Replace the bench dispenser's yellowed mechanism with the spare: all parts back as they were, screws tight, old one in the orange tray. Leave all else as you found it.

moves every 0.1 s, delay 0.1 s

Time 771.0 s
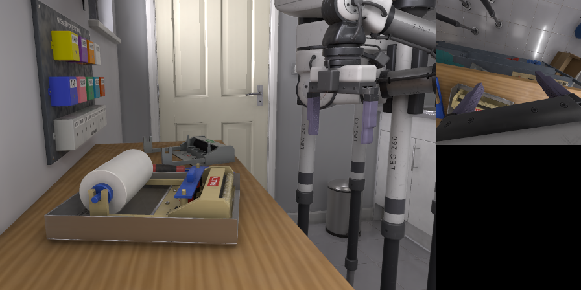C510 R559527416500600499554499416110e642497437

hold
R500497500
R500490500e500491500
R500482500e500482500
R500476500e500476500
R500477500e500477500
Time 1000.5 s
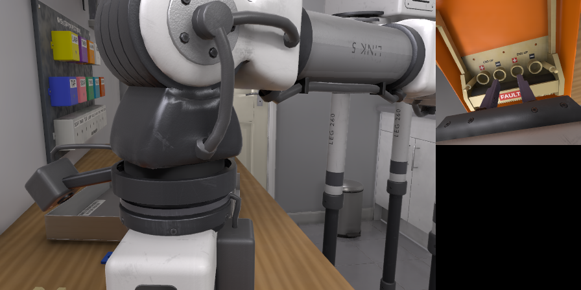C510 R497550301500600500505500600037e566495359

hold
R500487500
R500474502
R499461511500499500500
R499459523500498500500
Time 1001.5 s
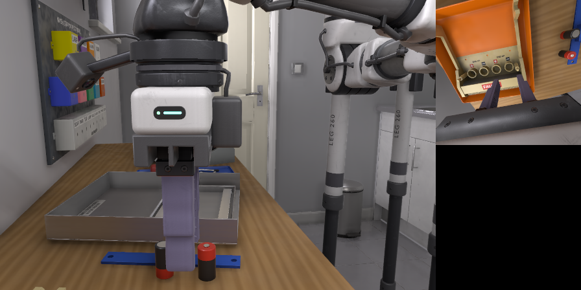C510 R496532324500600499500501600037e579488359

R498501560501496500500
R498501560501496500500
R498501560501497500500
R498500560501497500500
R498500560501497500500
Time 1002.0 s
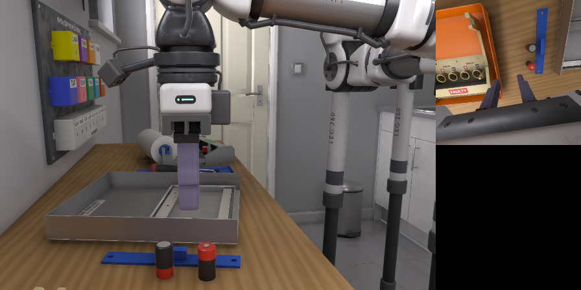C510 R494532354500600499494501600037e583488359

R498500560501497499500
R498501559501497499500
R498500559501497500500
R499500559501496500500
R499500559501497500500e478500500
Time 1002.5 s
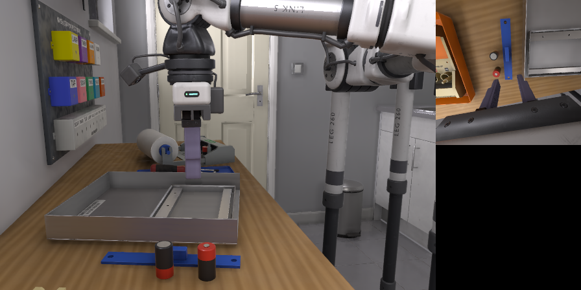C510 R493532384500600499489501599037e577486359

R498500559501497500500
R498500558500497500500
R498500558500497499500
R499500558500497500500
R499500559501496500500
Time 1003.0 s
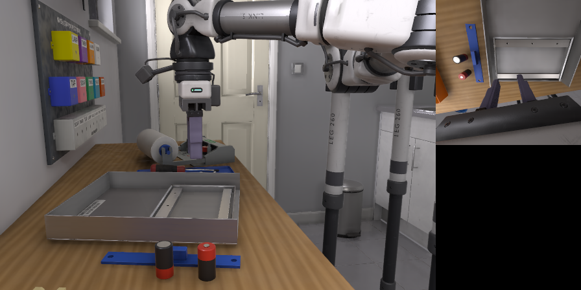C510 R491533414500600499483501599037e560483361

R499500558501496500500
R498500558501497500500
R498500558500497500500e449492521
R498500558500497500500
R498500558500497499500
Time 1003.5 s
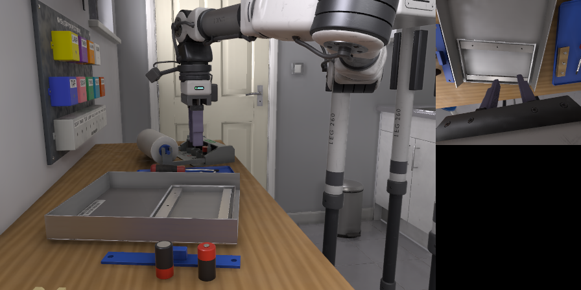C510 R490533444500600499477501597037e535478370

R498500558501497500500
R498500558501497500500
R498500558500497500500
R498500558500496500500e456494546
R498500558500496500500
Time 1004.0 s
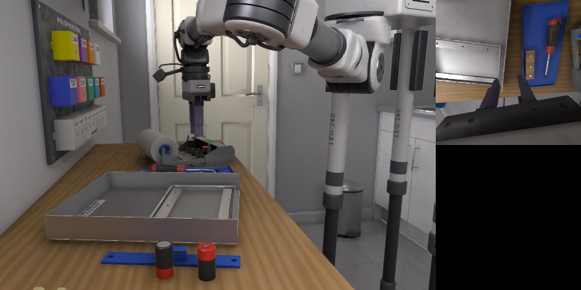C510 R488533474500600499472501596037e510473390

R498500558501497500500
R498500558500497500500
R498500558500497500500
R498500558500497501500
R498500558501497501500
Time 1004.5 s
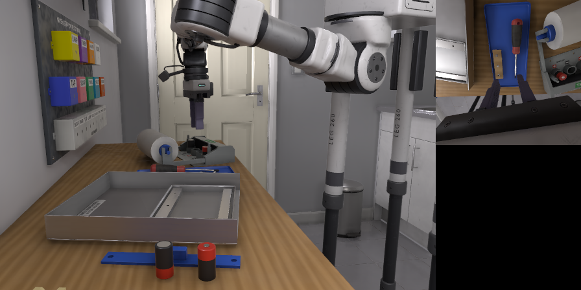C510 R487533504501600499466501594037e494470418

R498500558501497500500
R498500558501497500500e487505557
R497500559500497500500
R497500559500497501500
R498501558500497501500
